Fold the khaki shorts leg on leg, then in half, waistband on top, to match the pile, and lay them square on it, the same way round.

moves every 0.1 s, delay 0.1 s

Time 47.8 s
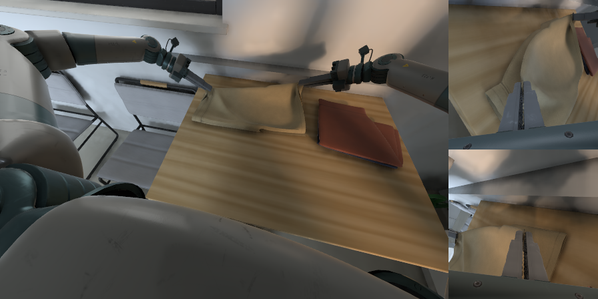C559 R587608403432555549566574509004e642552286 L485611398579561495553427457003e378543340

R502516507493509504500 L502509503492494500500e509502507
R502514506493509504500 L501508503492494500500
R502513504493508505500 L500508502492493500500
R501512504493508505500 L500507501492493501500
R501511502493507505500 L501505500492493501500
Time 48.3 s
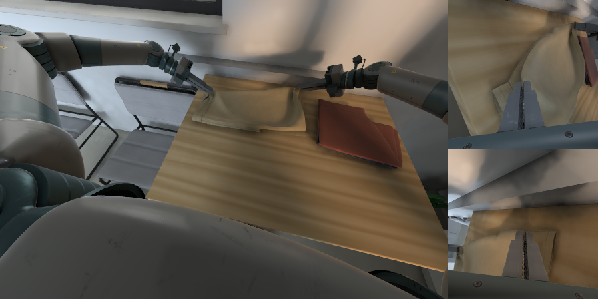C559 R588615406434555551561579493004e639554289 L485616400580560495557423471003e381544341

R501507501495505503500 L501502500
hold
hold
hold
R500498499
L500499499499500500500
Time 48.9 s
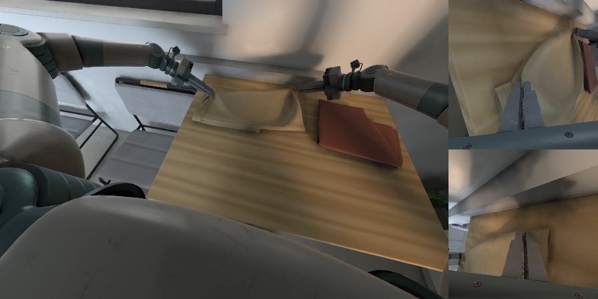C559 R588618407435556552558581486004e638555290 L485617400579561495558422478003e381544342

R500498499500500500507 L500499499499500500510
R499498499 L501498499500500500507
R499497499500500500506 L502497499500500500513
R498496499 L503496498
R497495499500500500506 L503495498500500500507
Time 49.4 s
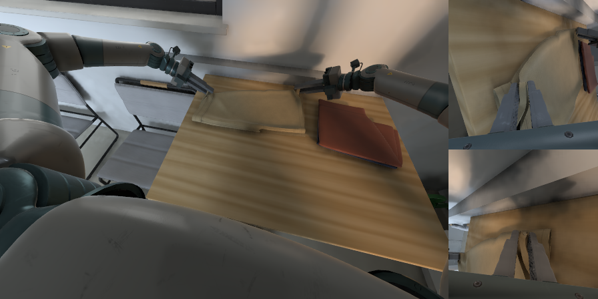C559 R588617407435556551558580486017e638555290 L486617400579560495558422479016e382544342

R497495499 L503495498
R497495500500500500507 L503495498500500500506
R498495500 L503495497
R498495500 L503495497
R499495498 L501495498
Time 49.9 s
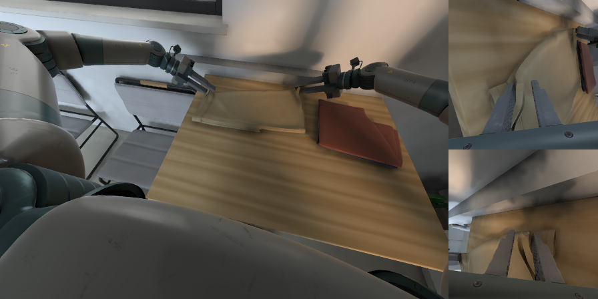C559 R587616407435556551558580485030e638554290 L487615400579560495558422479030e382543342

R502495496 L497495499
R507494493 L491494500
R512492490 L486491500
R515489486 L481488500
R518487484 L478485500
